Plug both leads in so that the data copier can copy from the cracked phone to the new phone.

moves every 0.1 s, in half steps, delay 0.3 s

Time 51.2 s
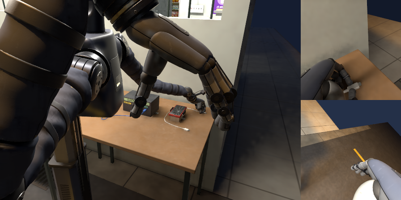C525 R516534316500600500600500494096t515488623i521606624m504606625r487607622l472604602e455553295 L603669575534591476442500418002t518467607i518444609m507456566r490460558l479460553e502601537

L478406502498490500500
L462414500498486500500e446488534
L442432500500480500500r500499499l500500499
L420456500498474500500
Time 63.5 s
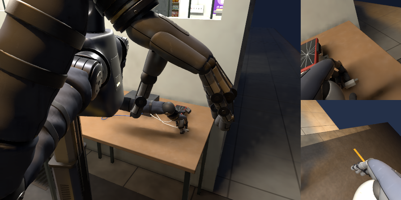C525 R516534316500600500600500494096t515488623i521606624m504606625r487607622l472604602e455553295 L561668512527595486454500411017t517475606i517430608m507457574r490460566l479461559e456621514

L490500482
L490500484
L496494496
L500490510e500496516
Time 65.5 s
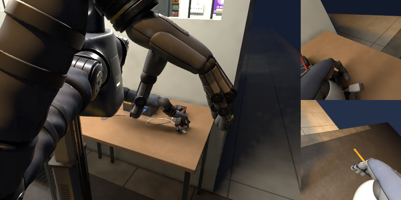C525 R516534316500600500600500494096t515488623i521606624m504606625r487607622l472604602e455553295 L559667512519595476421500439017t517475606i517430608m507457574r490460566l479461559e453612533

L500518498
hold
hold
hold
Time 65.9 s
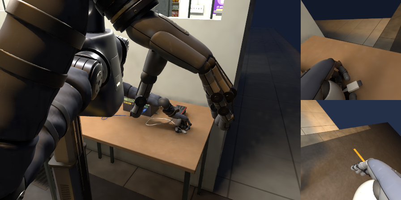C525 R516534316500600500600500494096t515488623i521606624m504606625r487607622l472604602e455553295 L559670512515595473412500453017t517475606i517430608m507457574r490460566l479461559e456607541

L500500502
hold
L500500500t499500501
hold
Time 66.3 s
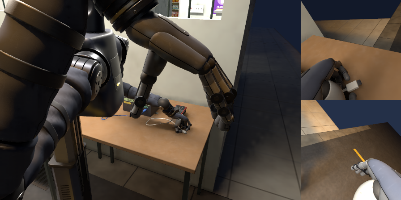C525 R516534316500600500600500494096t515488623i521606624m504606625r487607622l472604602e455553295 L559670512515595473412501453017t517475606i517431608m507457574r490460566l479461559e456607541

hold
L500500500
Lt500501500
hold
L500498500
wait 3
Lt501495500i501505500
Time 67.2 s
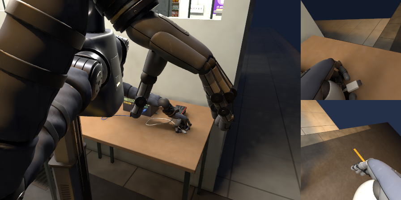C525 R516534316500600500600500494096t515488623i521606624m504606625r487607622l472604602e455553295 L559670512515595473412500453017t517475607i517431608m507457574r490460566l479461559e456607541

hold
Li501505500
Li500505500
Lt500499500i500505500
Lt499498500i500505500
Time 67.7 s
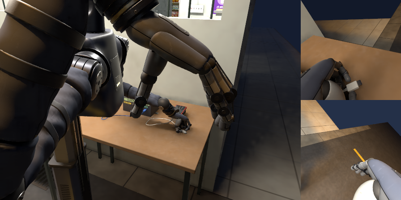C525 R516534316500600500600500494096t515488623i521606624m504606625r487607622l472604602e455553295 L559670512515595473412501453011t518472607i518435608m507457574r490460566l479461559e456606541

Lt500497500i501505500
Lt500496500i501505500
Lt501497498i501503498m500500499
Lt501490494i502510493m500500497r500500498l500500498
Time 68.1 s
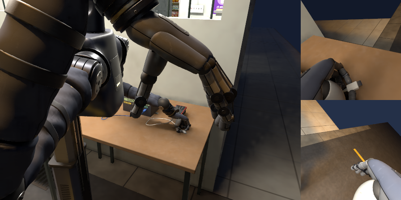C525 R516534316500600500600500494096t515488623i521606624m504606625r487607622l472604602e455553295 L559670512515595473412501453006t517469607i518440608m507457574r490460566l479461559e456606541

Lt502482489i503516488r500500497
Lt502481489i504518488m500500497l501500497
Lt502480488i504520487m500500497r500500497
Lm500500497r500500497l501499498
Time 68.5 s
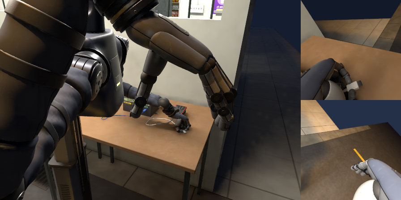C525 R516534316500600500600500494096t515488623i521606624m504606625r487607622l472604602e455553295 L559670512515595473412501453004t518468606i519441608m507456573r490460565l479461558e456606541

Lm500500497l500500498
L496486492500496500500m500500497r500500497l500500498
L488458480500490502500
L470444470500480502500m500500497r500499497l500499498e472510480
